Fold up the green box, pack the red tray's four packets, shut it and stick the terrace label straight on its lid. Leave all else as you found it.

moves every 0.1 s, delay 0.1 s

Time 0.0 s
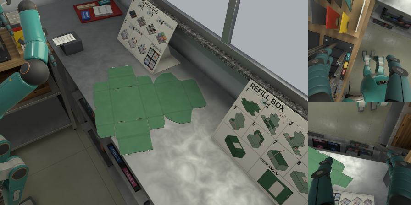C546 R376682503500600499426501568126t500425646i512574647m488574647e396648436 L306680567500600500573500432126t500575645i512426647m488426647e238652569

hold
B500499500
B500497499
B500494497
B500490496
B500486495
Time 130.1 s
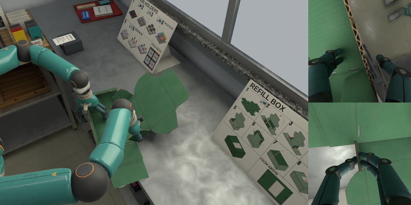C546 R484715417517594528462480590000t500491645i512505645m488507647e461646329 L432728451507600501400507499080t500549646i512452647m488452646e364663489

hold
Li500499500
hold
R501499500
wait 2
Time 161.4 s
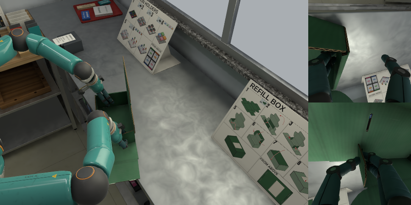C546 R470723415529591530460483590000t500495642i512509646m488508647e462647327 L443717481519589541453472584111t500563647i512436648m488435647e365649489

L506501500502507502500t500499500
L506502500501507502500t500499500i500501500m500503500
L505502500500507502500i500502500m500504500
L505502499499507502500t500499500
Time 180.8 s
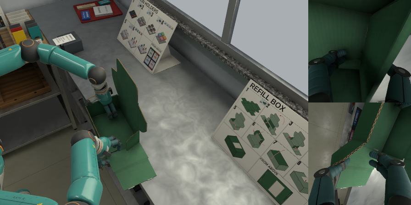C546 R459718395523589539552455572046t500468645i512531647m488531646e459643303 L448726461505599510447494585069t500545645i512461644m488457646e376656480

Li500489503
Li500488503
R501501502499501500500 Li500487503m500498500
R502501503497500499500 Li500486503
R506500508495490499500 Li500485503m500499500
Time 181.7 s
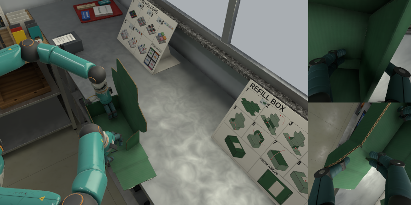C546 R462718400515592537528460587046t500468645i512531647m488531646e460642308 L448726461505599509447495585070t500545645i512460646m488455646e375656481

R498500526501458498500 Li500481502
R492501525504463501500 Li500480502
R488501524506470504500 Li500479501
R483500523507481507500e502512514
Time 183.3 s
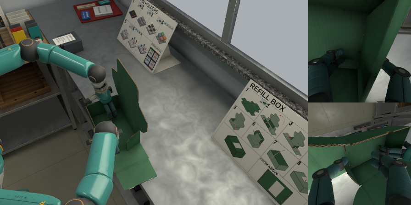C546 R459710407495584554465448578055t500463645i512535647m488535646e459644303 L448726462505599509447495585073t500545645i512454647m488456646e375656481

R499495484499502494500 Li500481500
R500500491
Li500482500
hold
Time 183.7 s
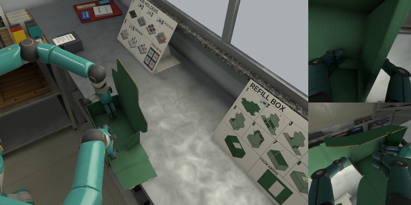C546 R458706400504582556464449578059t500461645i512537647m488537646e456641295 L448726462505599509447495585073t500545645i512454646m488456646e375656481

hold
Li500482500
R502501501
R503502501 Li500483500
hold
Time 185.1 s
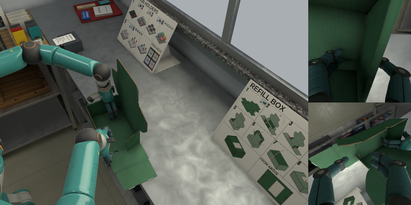C546 R459701392509586551483451586051t500466645i512534647m488534646e453637289 L448726462497600505447494585074t500545645i512453646m488456646e378657478

R499514486497538510500t500507499i500494499m500494499e502500505 Li500488501m500500501
R496523492500536509500t500497501i500501501m500501501e506507509
R494529499502532507500e509510516 Li500489501
R492529508502524505500e513515522 Li500490501
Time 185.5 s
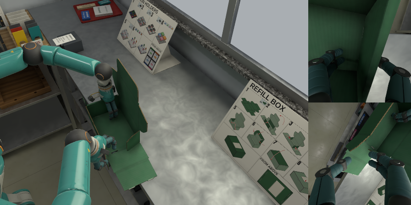C546 R458706386522590539536456582040t500472645i512529646m488529646e453637291 L448726462495600504447494585074t500545645i512453647m488455646e379657477

R493524515502516503500e512517527 Li500490501
R495518515502510502500e509511522 Li500491501
R497513511501505501500
R500505507501502500500 Li500492500
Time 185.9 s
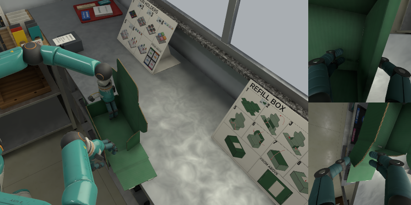C546 R454717390527590535559456568046t500468645i512531647m488531647e458643301 L448726462496600504447494585074t500545645i512453647m488456647e379657477

R501503503
Li500493500
R501501500
R502501500 Li500493501
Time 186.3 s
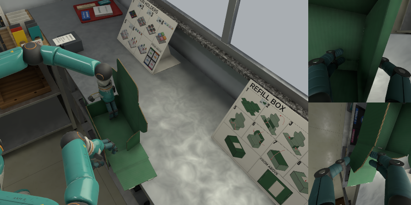C546 R454718392528589535560455566046t500468645i512531647m488531647e459644303 L448726462496600504447494585073t500545645i512454647m488456646e379657477

R507501503 Li500494501
R513501507499497500500 Lm500499501
R518500512496487500500
R521500517494476499500 Li500495501
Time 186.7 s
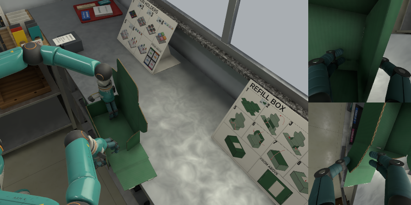C546 R457718393526590535557456569046t500468645i512531647m488531647e459644303 L448726462496600504447494585073t500545645i512454647m488457646e379657477

R518501522494467498500
R513501525494461498500 Lm500498501
R507501527496457497500 Li500496501
R501501528499456497500e504505521
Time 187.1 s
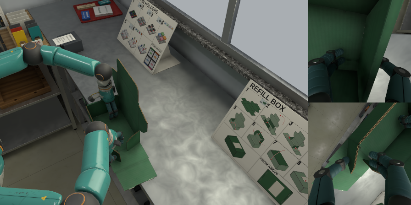C546 R463718402510593536515463592047t500467646i512531647m488531647e460644309 L448726462496600504447494585073t500545645i512454647m488457646e379657477

R494501527503459500500e503507519 Lm500497501
R488501527506464503500 Li500496501
R482500526508476506500t500502500 Li500497501
R478502521507487509500
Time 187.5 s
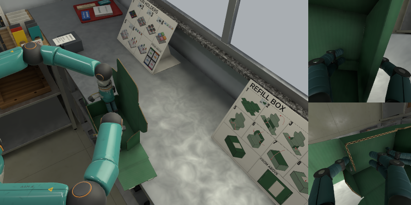C546 R459718414487590541465457584047t500466646i512531647m488531647e462647317 L448726462496600504447494585072t500545645i512454647m488457646e379657477

R480500515506495507500 Li500497501m500496501
R485500509504498504500 Li500498501
R496501502501500501500
R509501496498501499500 Lm500495501
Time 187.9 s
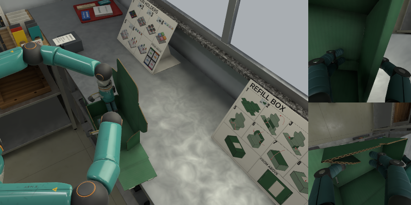C546 R451717419476586546463448577046t500467646i512531647m488531647e462652320 L448726462496600504447494585072t500545645i512454647m488457646e379657477

R520500489496503495500 Li500499501
R524498482497505492500t500499500i500503500m500503500
R519489478503507491500t500496500i500504500m500504500e496483470
R511481477510508493500t500497500i500503500m500503500 Lm500494501
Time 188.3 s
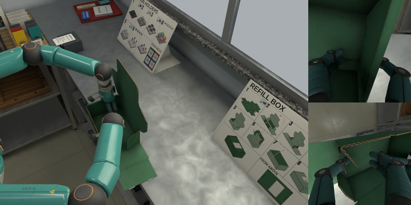C546 R459716413486589544463454581047t500468646i512532647m488532647e462650317 L448726462496600504447494585072t500545645i512454647m488457646e379657477

R504477476512506494500t500494500i500505500m500505500 Li500500501
R499480475509504494500
R498486479504503493500
R498494484499502494500 Lm500493501
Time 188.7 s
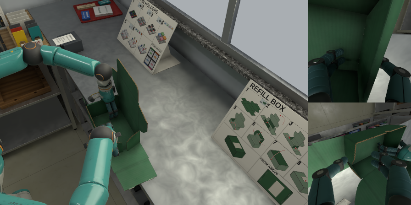C546 R460707403499582557465446577057t500462646i512536647m488536647e458643299 L448726462496600504447494585072t500545645i512454647m488457646e379657477

R500500491498501497500 Li500501500
R501501497499501499500
Lm500492501
Li500501501m500492502
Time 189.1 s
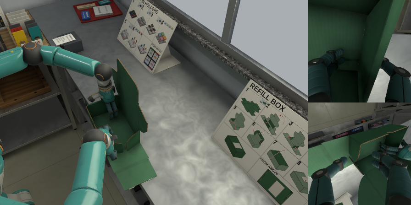C546 R459706400504583556464449578059t500461646i512537647m488537647e456641294 L448726462496600504447494585072t500545645i512455646m488457646e379657477

R502501500500499499500t500498500i500502500m500502500
R504504492497496494500 L498512502503500504500i500502501m500491502
R507508480493492488500t500497500i500503500m500503500
R512513465487486480500t500497500i500504500m500504500
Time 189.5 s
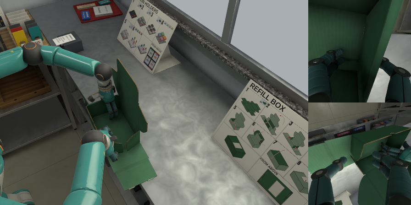C546 R460707397507584554458454578061t500460646i512538647m488538647e455641294 L448726462496600504447494585073t500545645i512454647m488457647e379657477

R515518451482480473500 Lm500491501
R517520444478476470500t500495500i500506500m500506500 Li500503500
R518521444475476471500t500497500i500503500m500503500 Lm500490501
R515524451476478474500t500494500i500505500m500505500 Li500504500
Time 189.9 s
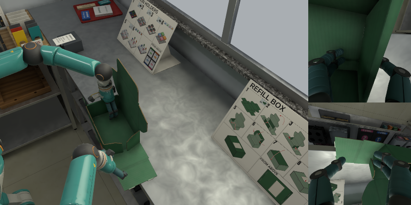C546 R466714375528589535425497566070t500456646i512543647m488543647e451640285 L448726462496600505447494585073t500545645i512454647m488457647e379657477

R512529460480481477500t500496500e495504490
R509536476487487481500 Lm500490501
R507539492495492484500
R513532505502495484500 Li500503501m500490501
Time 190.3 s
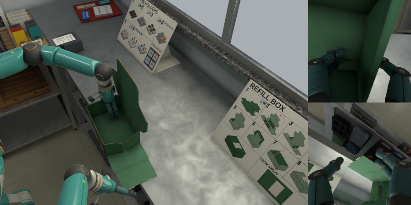C546 R471727361549584523417536542078t500452646i512546647m488546647e449642281 L448726462496600505447494585072t500545645i512456647m488456646e379658477

R521522512506497483500 Lm500490501
R522510513506499485500
R520502511505500488500
R513494507504500493500
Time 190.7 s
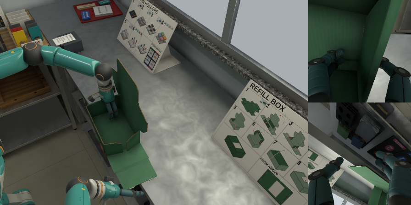C546 R479734365565570530425551542078t500452646i512547647m488547647e453652286 L448726462495600505447494585072t500545645i512456647m488456646e379658477

R506488502t500501500
R503477500504501503500 Lm500489501
R502469500508502508500t500504500i500497500
R500466503514504516500i500498500m500497500 Li500503500
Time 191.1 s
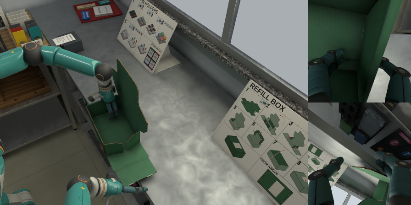C546 R481727366566567534426549546078t500452646i512547647m488547647e452651284 L448726462495600505447494585072t500545645i512456647m488456646e379658477

R497467508519505523500t500509500i500494500m500493500
R494470517522507528500t500513498i500490499m500488499
R491475524522507531500t500516498i500488499m500487499
R488482530521507532500t500516497i500486498m500486498e499490501 L498513500
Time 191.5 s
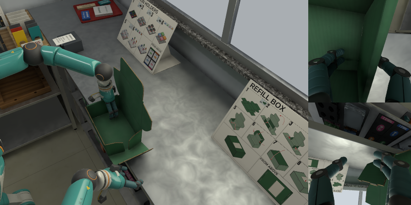C546 R479714370545575548421508561059t500463645i512539647m488539646e445641275 L448726462496600505447493584072t500545645i512456647m488455646e379658477

R487487533519507532500t500496501i500500501m500501500
R488493535515506531500i500504501m500506501
R488498536512504529500m500510502
R489501536510503526500i500505500m500505501
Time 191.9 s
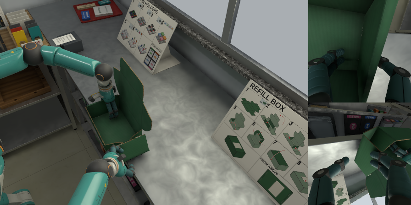C546 R473709384516575565435459564053t500464645i512533647m488535646e446639278 L448726462496600505447493584072t500545645i512456646m488455646e379657477

R489504535508503524500t500500501i500504500m500499500
R491506531504506521500t500501500
R493505525499509517500t500503500i500498500m500497500
R496501515495514510500i500498500m500499500 Lm500490502
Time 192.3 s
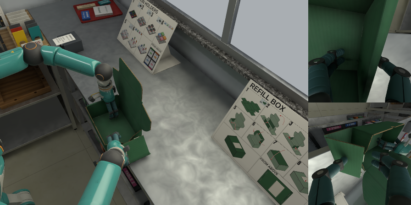C546 R468710398498571571458435563058t500462646i512537647m488536647e453643288 L448726462496600505447494584072t500545645i512456646m488455646e379657477

R500499506491517504500t500509498i500494499m500495499e503482515
R502498502492517501500t500513497i500490498m500491498 Li500501501
R502499503497515501500t500518496i500486498m500486498
R500504505503512502500t500513498m500490499 Li500498500m500491501
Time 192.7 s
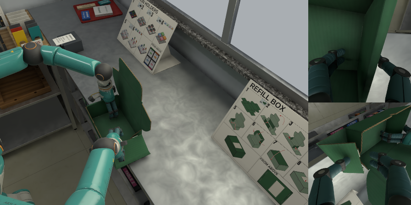C546 R468709401509577563478440577042t500471644i512529645m488530646e455638294 L448726462496600505447494584072t500545645i512458647m488455647e379657477

R498506507509507502500t500495502i500503501m500502501
R496508509510504502500t500492504i500504502m500503502
R496509509509504502500t500490504 Li500497499
R496509509507504502500t500500501i500499501m500499501
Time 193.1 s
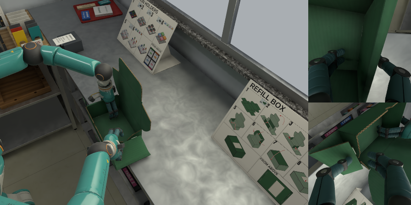C546 R466711404514570570487431572038t500472645i512527646m488527646e456641294 L448726462496600505447494584072t500545645i512457647m488455647e379657477

R497510508504504501500t500509498i500494499m500495499
R498509506t500514496i500491498m500491498 Li500500501
R499507504500502500500t500517495i500488497m500488497 Li500501500
R500505503499502500500t500496502i500501501m500500501 Lm500491501
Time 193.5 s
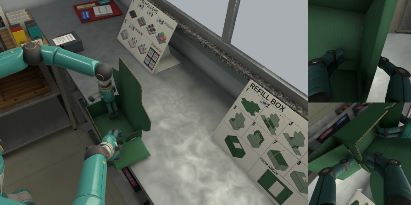C546 R465714407516567573491428569023t500481643i512521645m488522646e457647295 L448726462496600505447494584073t500545645i512455646m488455647e379657477

Rt500490503 Li500501500
Rt500485505
Rt500489502
Rt500492502
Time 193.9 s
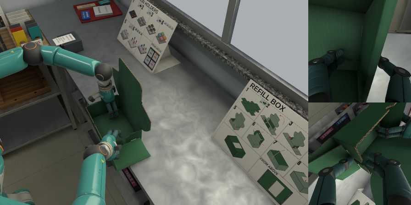C546 R465715407518567572492428569030t500476646i512523647m488523647e457648296 L448726462496600505447494584073t500545645i512456646m488455646e379657477

hold
Lm500492501
Rt500498500
Rt500499500
R501502502498498500500i500501500m500502500
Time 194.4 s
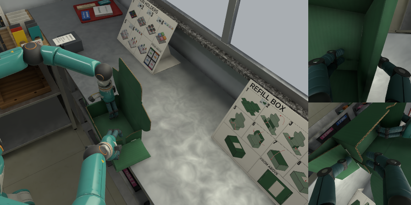C546 R465715407518567572492428569034t500472646i512523647m488523647e457648296 L448726462496600505447494584073t500545645i512456646m488455646e379657477

R500502504494496501500t500499500 Lm500492502
R499502507489493501500t500497500i500504500m500504500
R499503510484489502500
R498503512481486503500t500494500i500505500m500504500 Li500499501m500492502
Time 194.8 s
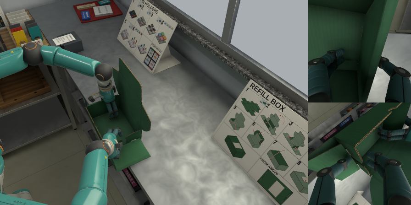C546 R464715408513573567488434575036t500472646i512524647m488525647e458644300 L448726462496600505447494584072t500545645i512456646m488455646e379657477

R497503513479483504500t500495499
R496504515478482506500t500495499i500504500m500504500
R493504517482486510500
R491503519486492514500
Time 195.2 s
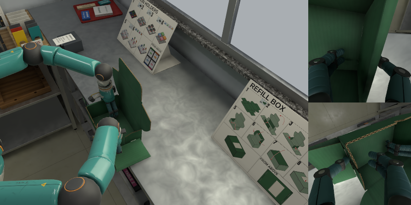C546 R463717412495590543472458586046t500466645i512529647m488529647e460639318 L448726462496600505447494584072t500545645i512456647m488456647e379657477

R487503519491502517500
R484502517494510518500t500501500e500510524
R484502511496512517500t500502500e500507514
R485502507497510514500t500503501 Li500498500
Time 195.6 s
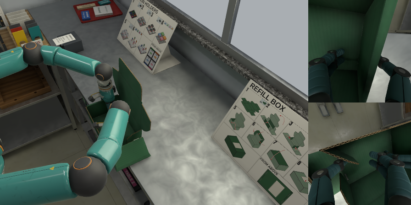C546 R456718419473592529481466592050t500464645i512531647m488531647e461643332 L448726462496600505447494585072t500545645i512456647m488456647e379657477

R490501503498507509500t500504501 Lm500492501
R494502501499504504500t500504500
hold
R499501501500500501500
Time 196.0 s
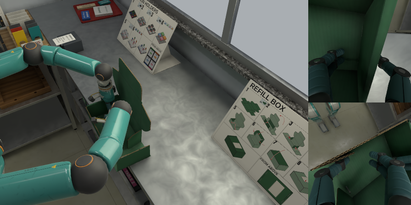C546 R452718421464589529496467594047t500467646i512531647m488531647e461645333 L448726462496600505447494585072t500545645i512456647m488455647e379658477

Lm500493501
hold
R500501500
hold
Li500498499
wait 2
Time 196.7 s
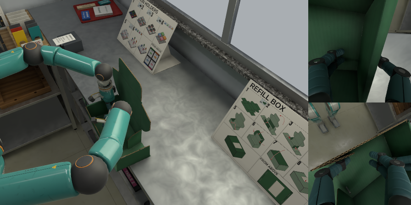C546 R451718421464588530496467594045t500469645i512531647m488531647e461645333 L448726462496600505447494585072t500545645i512456647m488455646e379658477

Li500500501
hold
Rt500499501
Li500502500
hold
Rt500499500
hold
hold
Li500502501
Li500503501
Rt500498500
Lm500492502
hold
hold
Rt500498500 Li500503500
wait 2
Li500503500m500491501
hold
Li500501500
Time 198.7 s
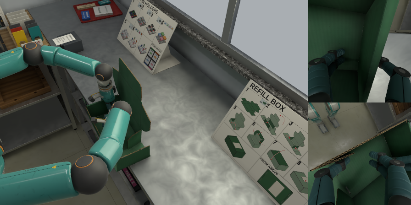C546 R451718421464588530496467594046t500468645i512531647m488531647e461645333 L448726462496600505447494585072t500545645i512457647m488456646e379658477

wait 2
Li500500501
Li500499500
hold
R501501500500499499500
R506501498501496495500
R513500495502492490500
R520499488504487483500 Li500499500
R524499481504483478500
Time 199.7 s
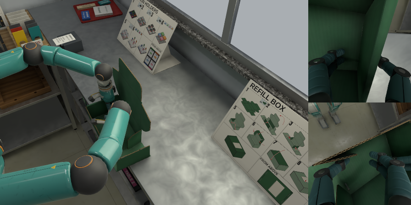C546 R454717420468590529488466593047t500467645i512531647m488531647e461644332 L448726462496600505447494585072t500545645i512457647m488455646e379658477

R525500477503484476500e498481478
R525502479501488477500t500501500
R527502489500494481500 Li500498500
R528504501500499486500
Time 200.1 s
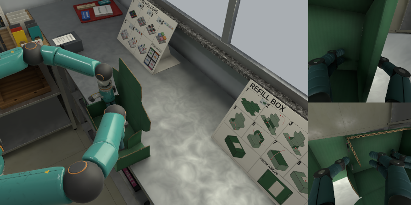C546 R464717411493595529457471586047t500467645i512531647m488531647e460637324 L448726462496600505447493585072t500545645i512457647m488455646e379657477

R522502514502500490500
R512502522504498493500
R500501525506495495500
R492501526508492496500 Lm500493501
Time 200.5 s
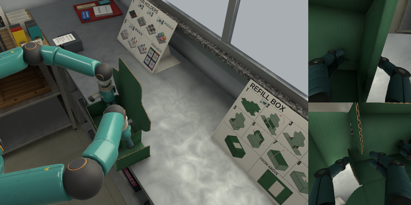C546 R473718415508595532451476584047t500467645i512531647m488531647e460638327 L448726462496600505447494585072t500545645i512456646m488455646e379657477

R493501527510490494500
R497502527511489493500t500501500e500504507 Li500498500m500493502
R503502523510490494500e501507505
R507502518508492495500e501508503 Le504503495
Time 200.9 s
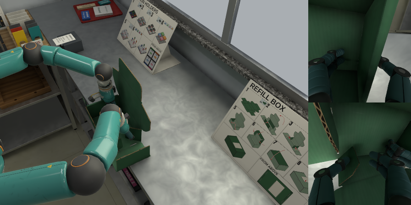C546 R470718427510589545438470572047t500467645i512531647m488531647e460640331 L448726462496600505447494585072t500545645i512456646m488455646e379657477

R506503511505495497500 Li500498501
R505499508t500501500
R503503503501499500500 Li500501500
hold
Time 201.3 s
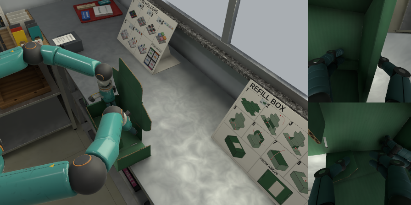C546 R472718432511584553431468565046t500468645i512531647m488531647e461642332 L449726462496600505447494585073t500545645i512454647m488455647e379657477

hold
R502501500500500500500 Lm500493501
R499500495498502501500
R497500488495504504500
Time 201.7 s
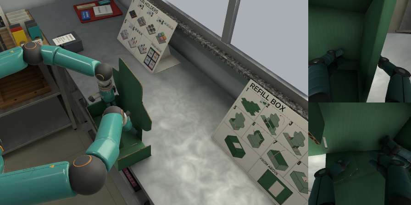C546 R472718432511584553430468564046t500468645i512531647m488531647e461643332 L449726462496600505447494584073t500545645i512455647m488455647e379657477

R498499478490508506500 L497513501
R500496470488512508500t500497500i500502500m500502500 Li500501500
R502488465490515508500
R504479464495517507500t500496500i500503500m500503500e496481474
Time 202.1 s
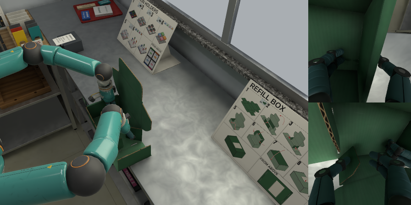C546 R471717423509590542441471575046t500468645i512531647m488531647e460639329 L449726462496600505447494585073t500545645i512455646m488455646e379657477

R505467466502522508500t500496500i500504500m500504500e494478462
R504459468507528509500i500504500e491478456
R505465465509532512500t500496500i500505500m500505500e489485451
R508473463511535514500t500496500e487491450 L497513501
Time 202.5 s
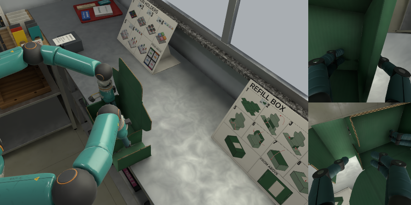C546 R472704408512591539472465589054t500464645i512535647m488535647e458631314 L449726462496600505447494585073t500545645i512455646m488455646e379657477

R511488458512536516500t500495500i500504500m500505500 L497514501m500494501
R513499457513535518500i500503500 L497515501i500502501m500494502
R512512460513534519500t500496500i500504500m500504500
R510523465514533520500t500496500i500504500m500504500 L497516501
